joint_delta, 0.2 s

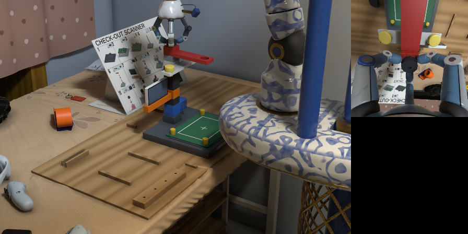R joints 15 16 8 105 -3 59 -67, 480 -63 308, 0 0 -100, 49 87 0, 36, tips 0 -26 132, 22 13 132, -23 13 133. Torso joints 571. Base. Camera -429 1369 829, 48 -77 -42, -85 -53 -1

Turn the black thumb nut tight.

R538502545500485500224499t500500500i500500500m500500500 B500500500
